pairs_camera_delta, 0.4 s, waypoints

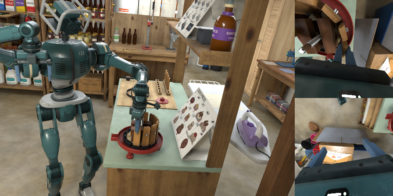R -490 -85 1035, -10 91 41, 94 -5 34, 110. L -48 152 1182, -10 91 40, -21 37 -90, 11. Base. Camera 798, 9 -91 -41

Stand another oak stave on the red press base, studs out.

R: position x=+0 y=+0 z=+0 | L: position x=-1 y=+7 z=+3 rotation rx=+0.6 ry=-0.1 rz=+0.3 grip=-11 | base forward=+0 left=+0 turn_left=+0.0
